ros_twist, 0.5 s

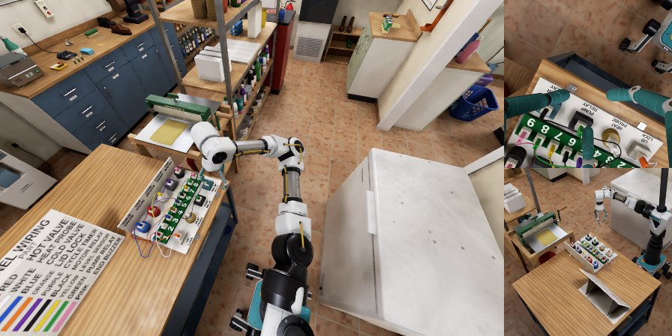R 443 -396 208, 1 2 -100, -1 100 2, 54, tips 0 -33 199, 29 17 199, -29 17 199. Base. Head -71 56. Camera 177 -77 904, 18 -53 -83, -95 -32 0

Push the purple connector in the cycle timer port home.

twist: {linear: {x: 0.109, y: 0.005, z: -0.013}, angular: {x: 0.00, y: 0.00, z: 0.00}}
gripper: {position: 0.033}
thumb: {thumb_x: 0.000, thumb_y: 0.025, thumb_z: 0.000}
index: {index_x: -0.022, index_y: -0.013, index_z: 0.000}
middle: {middle_x: 0.020, middle_y: -0.012, middle_z: 0.000}
cmd_vel: {linear: {x: 0.000, y: 0.000}, angular: {z: 0.000}}
head: {pan: 0.00, tilt: 0.00}
